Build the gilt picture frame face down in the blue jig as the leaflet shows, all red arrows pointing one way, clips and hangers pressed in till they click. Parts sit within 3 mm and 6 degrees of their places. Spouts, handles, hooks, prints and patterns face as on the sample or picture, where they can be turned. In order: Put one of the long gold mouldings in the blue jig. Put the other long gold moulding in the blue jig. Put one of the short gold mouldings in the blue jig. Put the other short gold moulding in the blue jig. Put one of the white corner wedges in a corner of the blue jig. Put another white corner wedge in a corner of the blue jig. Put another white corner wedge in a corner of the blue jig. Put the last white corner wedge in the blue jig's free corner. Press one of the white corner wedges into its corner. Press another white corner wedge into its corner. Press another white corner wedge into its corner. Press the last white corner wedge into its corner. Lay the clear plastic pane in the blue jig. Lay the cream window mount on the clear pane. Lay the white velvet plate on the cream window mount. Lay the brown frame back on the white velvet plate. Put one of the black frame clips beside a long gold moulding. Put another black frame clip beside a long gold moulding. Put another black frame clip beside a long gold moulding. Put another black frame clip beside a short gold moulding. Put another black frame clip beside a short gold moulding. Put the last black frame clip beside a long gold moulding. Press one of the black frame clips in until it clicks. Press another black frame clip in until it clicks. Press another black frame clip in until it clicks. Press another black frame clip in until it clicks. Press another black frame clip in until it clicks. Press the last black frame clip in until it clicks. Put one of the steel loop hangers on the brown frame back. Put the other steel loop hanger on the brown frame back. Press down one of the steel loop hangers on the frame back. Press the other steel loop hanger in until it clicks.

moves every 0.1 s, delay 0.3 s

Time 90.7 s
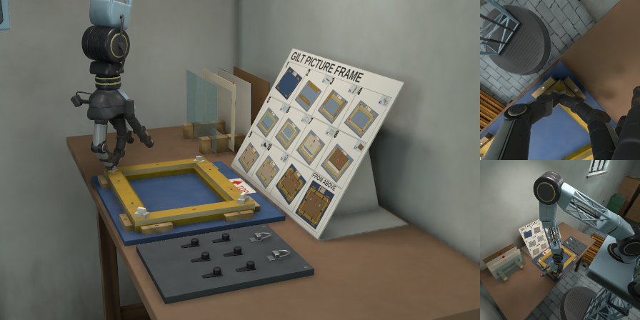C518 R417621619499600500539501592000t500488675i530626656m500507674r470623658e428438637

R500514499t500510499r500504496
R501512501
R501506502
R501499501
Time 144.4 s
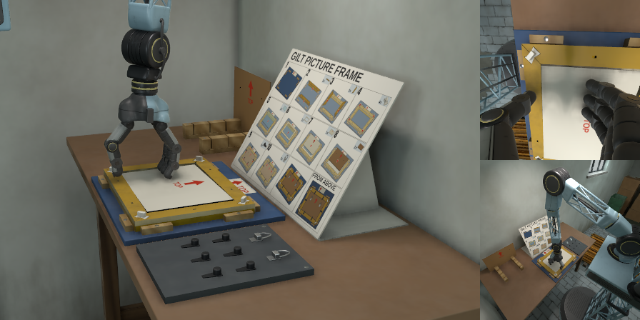C518 R436621607492600495593509536089t500443676i530555678m500555678r470556678e447437617

hold
hold
hold
R504500489
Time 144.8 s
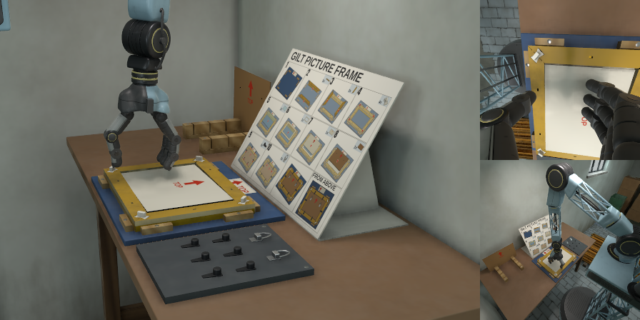C518 R436616607492600495593509536089t500443676i530555678m500555678r470556679e446431613

R509500477499500500500
R517500462
R521500452498500499500
R524500444498500499500
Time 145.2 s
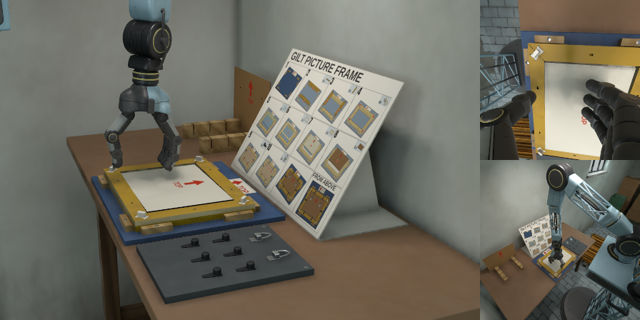C518 R437616604491600495593510537089t500443676i530555678m500555678r470556679e447431612

R524499442498500499500
R525499441498500499500
R525499441497500499500
R525500443
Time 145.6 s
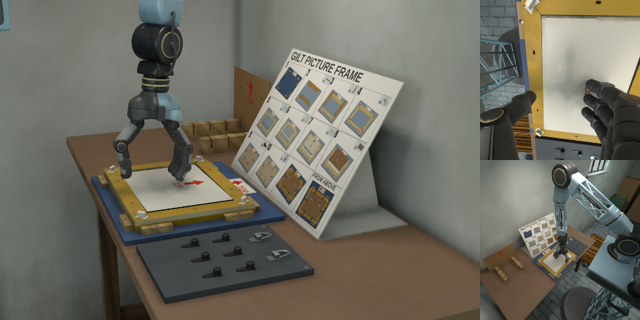C518 R446616585492599493593510536089t500443676i530555678m500555678r470556679e454432601

R524501445498500499500
R520504453498500499500
R515507463
R509509478
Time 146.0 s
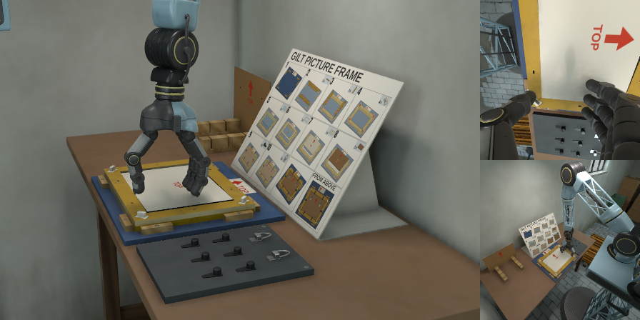C518 R457616561493599490593510536089t500443676i530555678m500555678r470556679e462432583

R505511488
R502509495
R500506499
hold
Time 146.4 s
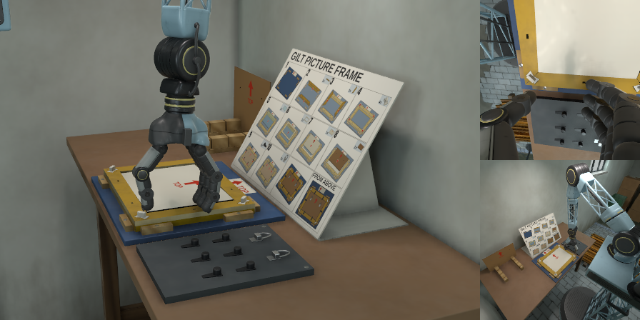C518 R462619548494599489593510536089t500443676i530555678m500555678r470556679e467435570

Ri500501501
hold
hold
R500500500
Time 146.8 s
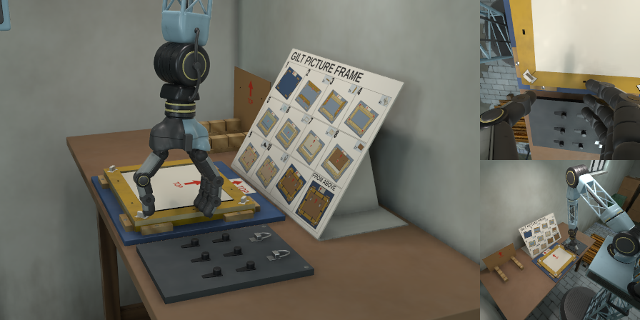C518 R463621547495599490593509536089t500443676i530555677m500555678r470556679e469437570

R500499500
R499499503i500502501
R497499507
R497500508
R498500506e498501510
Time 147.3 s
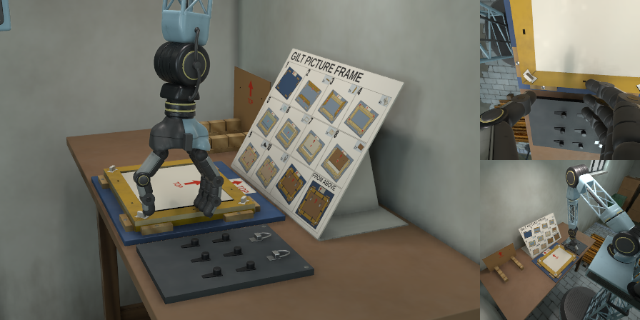C518 R463620547494599490593509536089t500443676i530555678m500555678r470556679e468437570

R499500503e499501507
R499500502i500499500
R499498502
R499494501i500499499
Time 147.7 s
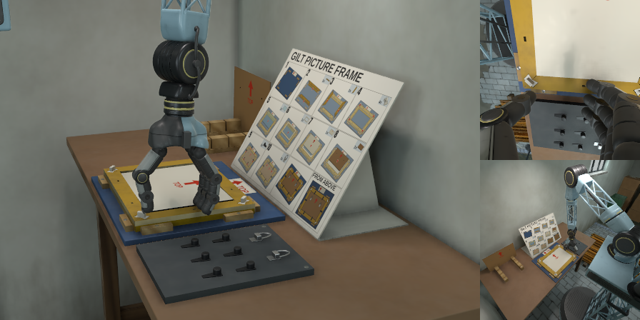C518 R462620550494599489593509536089t500443676i530557679m500555678r470556679e468437573

R500486500
R500480499
R500485500
hold
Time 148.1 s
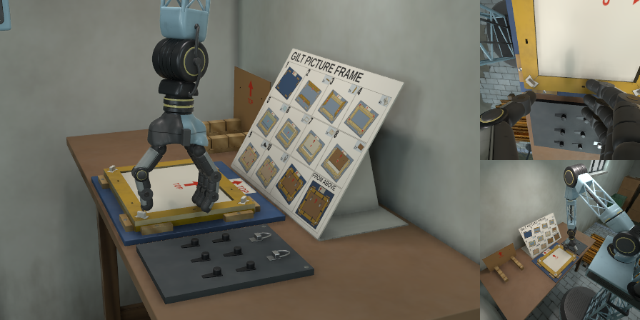C518 R461619550494599489593510536089t500443676i530556678m500555678r470556679e467436575

hold
hold
R501493508t500501500i500498500m500498500r500499500
R503487520501500499500t500505500i500494500m500494500r500496500
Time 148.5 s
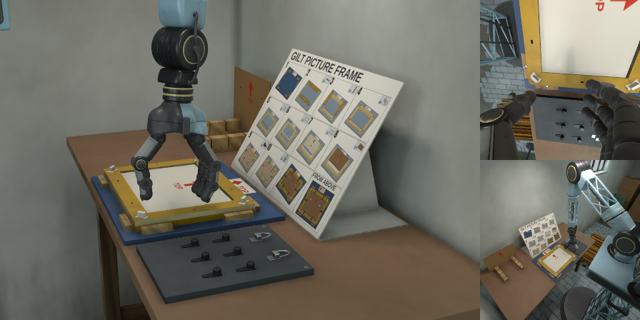C518 R461614550494599489593510536089t500443676i530556678m500555678r470556679e465430572

R507484538t500508500i500491500m500491500r500492500
R509485551502500498500t500511500i500489500m500489500r500490500
R512486560502500498500t500512500i500489500m500489500r500489500
R511487562502500498500t500512500i500489500m500489500r500489500
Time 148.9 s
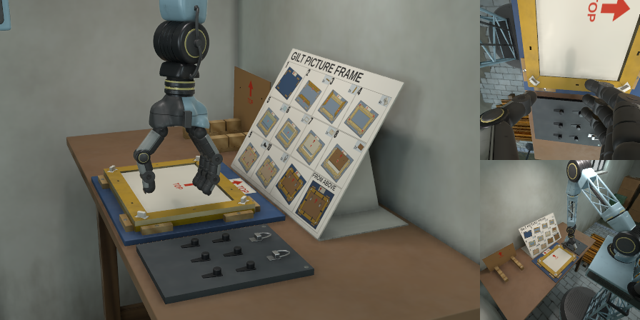C518 R462610555495599490593509536084t500445676i530552678m500552678r470554679e463427573

R511487563503500498500t500512500i500489500m500489500r500488500
R511487563503500498500t500512500i500488500m500488500r500488500
R512487563502500498500t500512499i500488500m500488500r500488499
R512487564502500497500t500512499i500488500m500488500r500488499
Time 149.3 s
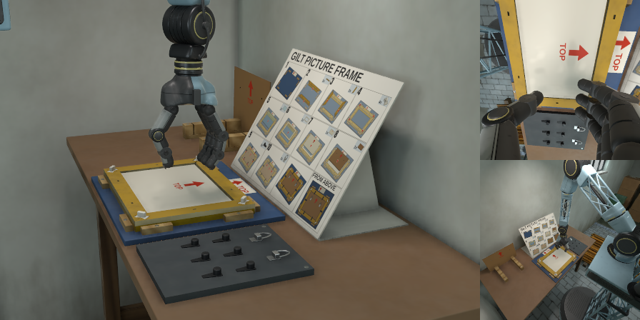C518 R467605580498600492593505536057t500458676i530539678m500539678r470541679e456421583

R512487564503499497500t500512500i500490500m500490500r500489500e487495520
R511487562t500505500i500495500m500495500r500495500
R512487561502500498500t500504500i500496500m500497500r500495500
R512488562502500498500i500499500r500498500
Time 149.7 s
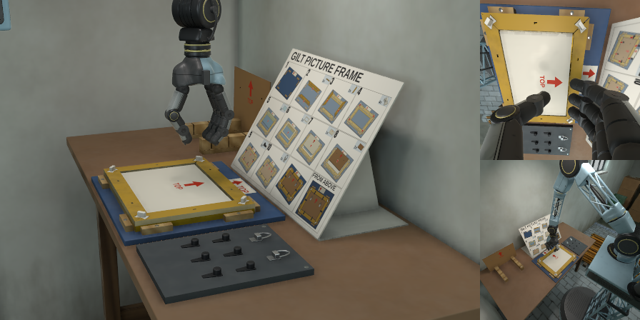C518 R471600606501600495593501536030t500471676i530525678m500524678r470526678e449418593

R511488564502500498500t500508498i500496499m500496499r500496499
R511487563502500498500t500502500i500499500m500499500r500499500
R511487562503500498500t500504499i500498499m500498499r500497499
R511487563t500499501i500501500m500501500r500500501
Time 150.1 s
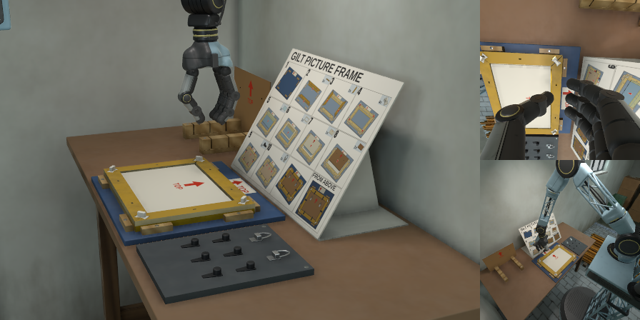C518 R476594632503600497593498537020t500477676i530520678m500520678r470521678e445417601

R512487563502499498500
R512487563i500501501m500501501e494512519
R511487562502500498500e495515520
R512487562r500500499
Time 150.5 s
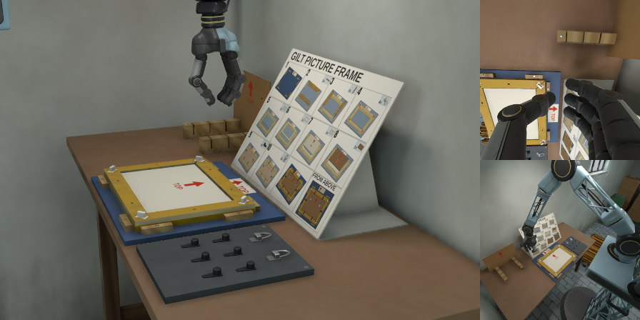C518 R480589657505600500593495536016t500480675i530519677m500519677r470519678e441420610

R511487563502500498500
R511488563
R511487562502499498500
R512487562
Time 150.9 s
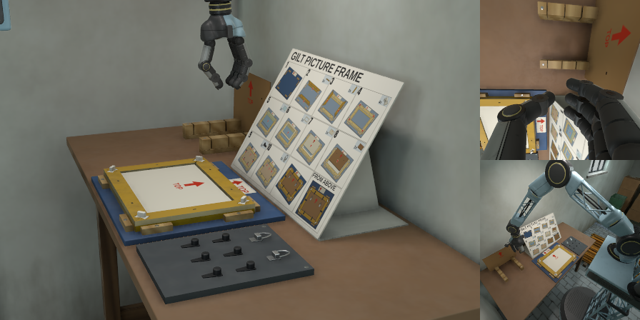C518 R485584683507600501593493536017t500479676i530520678m500520678r470519678e438426618

R512487562
R511489562501500499500
R510492557502500499500
R509496551502500498500
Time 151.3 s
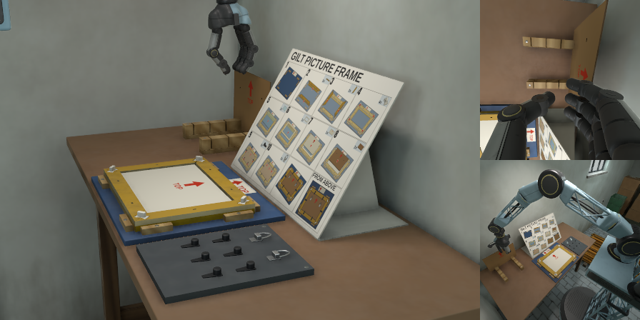C518 R489579709508600503592491537017t500479676i530520678m500519678r470519678e436436628

R507503540
R505513526
R503516512
R502509503
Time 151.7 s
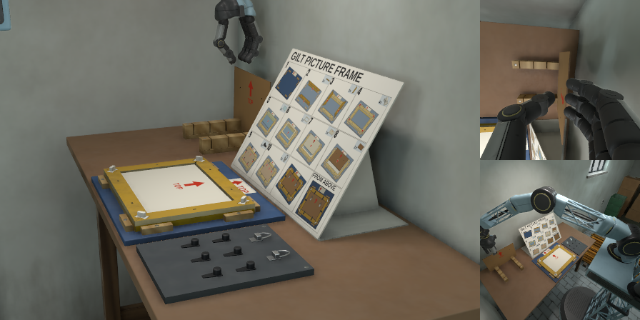C518 R493576732510599504592490537017t500479676i530520678m500519678r470519678e433453639

hold
hold
hold
R503510499
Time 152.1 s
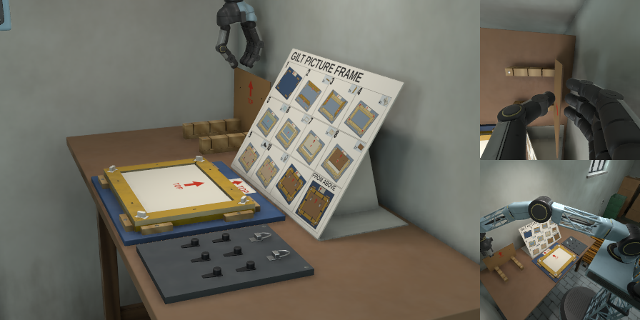C518 R494580737510599504592489537017t500479676i530520678m500519678r470519678e432464643

R506520499
R505526499
R502521500
R499512499
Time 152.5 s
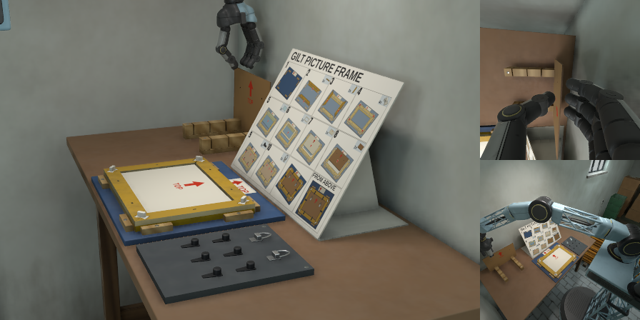C518 R494583736510599504592489537017t500479676i530520678m500519678r470519678e432465643

hold
hold
Rt500502500i500498500m500498500r500499500
Rt500505500i500495500m500495500r500496500
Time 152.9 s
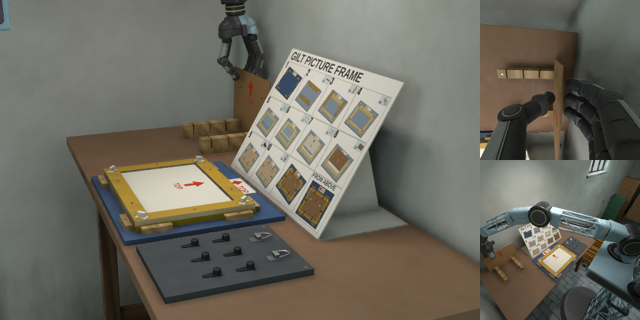C518 R495590736510599504592489537017t500479676i530520678m500519678r470519678e433472644

Ri500495500m500495500
Rt500505500i500494500m500494500r500496500
Rt500505500i500494500m500494500r500496500
Rt500505500i500494500m500494500r500496500
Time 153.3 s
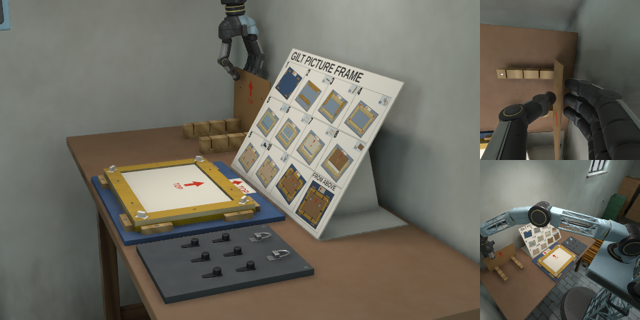C518 R495590736510599504592489537012t500481676i530517678m500517678r470517678e433472644

Rt500505500i500494500m500494500r500496500
Rt500501500m500499499r500496500
Rt500500499i500499499r500496500
Rt500500499i500500499m500500499r500496500
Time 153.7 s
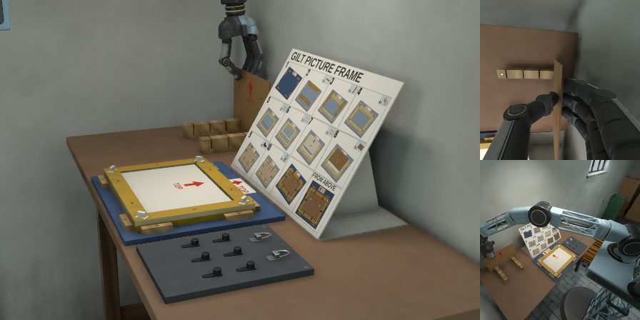C518 R495590736510599504592489537001t500486676i530510679m500510679r470513678e433472644

Rt500506497i500496498m500496499r500499499
Rt500515494i500491497m500492498r500496498
Rt500522490i500487495m500488496r500492496
Rt500522490i500487495m500488495r500491496
R500498500
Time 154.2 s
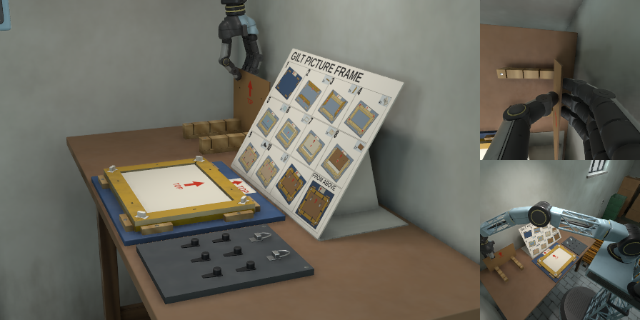C518 R495590736510599504592489537000t500486676i530509678m500509678r470510678e433472644

R500491500r500491496
R500482500
R500475499
R498473497
R490476490499500501500e501469491
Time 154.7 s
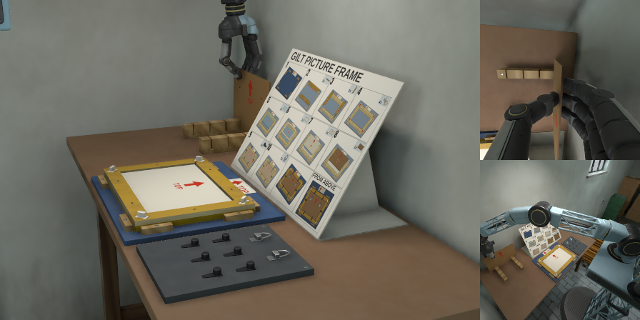C518 R495589736510599504592489537000t500488676i530508678m500509678r470509677e433471644

R479480482498500502500
R468487473498500503500
R460492467498499503500
R457496460498500504500
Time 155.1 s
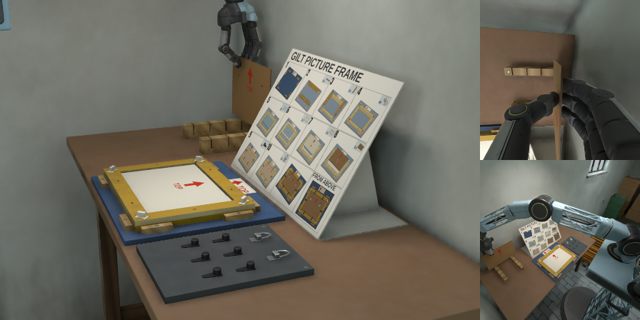C518 R494580735510599504592489537000t500488676i530508678m500509678r470510678e433461642

R458497454498500504500i500489495m500487494r500489495
R462498448497500505500
R465498445497500505500
R469499443497500505500
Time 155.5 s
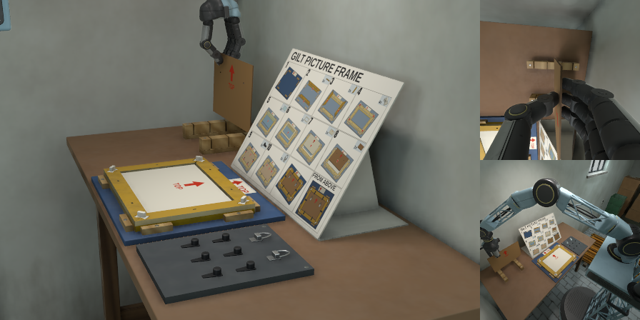C518 R479576722506600503592493537000t500488676i530507678m500509678r470510678e430440636

R472499441497500505500e502469473
R476500439497500505500e505473471
R478500439497500504500e505475472
R480500438497500504500e505477472
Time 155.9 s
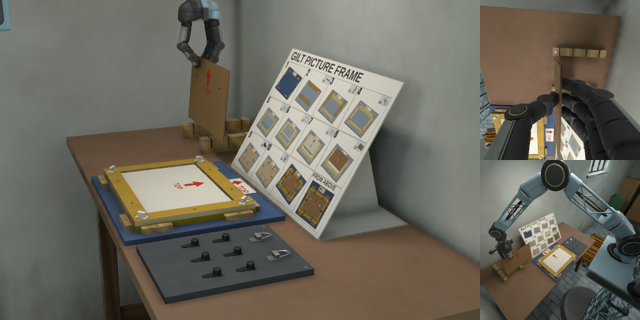C518 R464575700501600501593499537000t500488676i530507678m500508678r470510678e428423626

R482500438497500505500e505480472
R485501437497500505500e506483471
R487502436497500504500
R488501436498500504500
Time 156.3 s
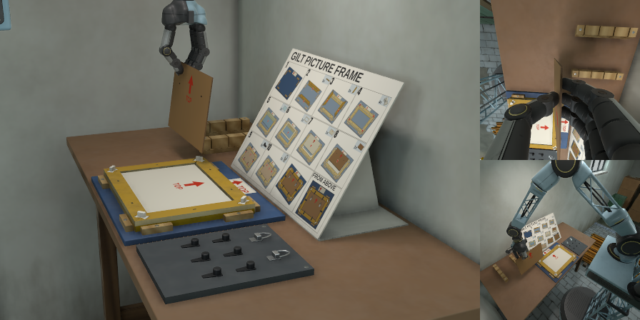C518 R455575675496600498593505537000t500488676i530507678m500508678r470510678e430412615

R489501436498500504500
R490501435497500504500
R491502435497500504500
R491503437497500504500
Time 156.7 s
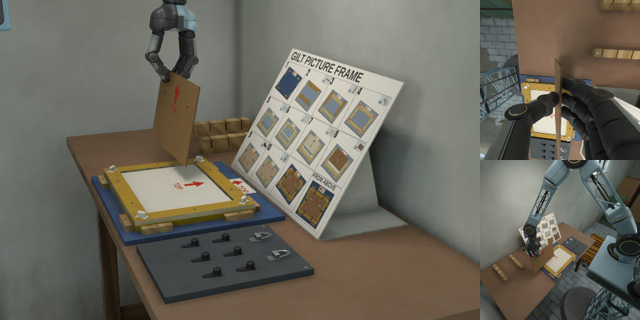C518 R449576649491599495592510537000t500488676i530507678m500508678r470510678e432405603

R492503439498500504500
R495505451498500503500
R497508467498500502500
R498508484t500520490i500490496m500486494
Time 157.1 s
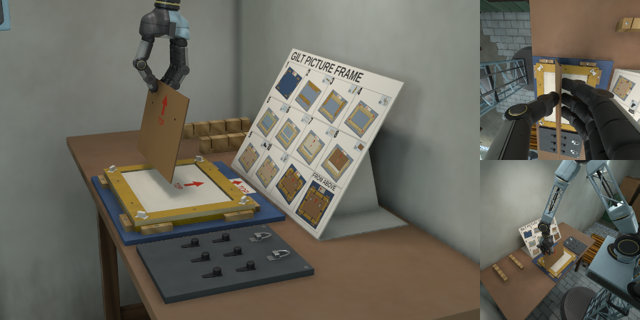C518 R445577623486599493592516537000t500488676i530507678m500508678r470510678e435400590

R500504495
hold
hold
hold
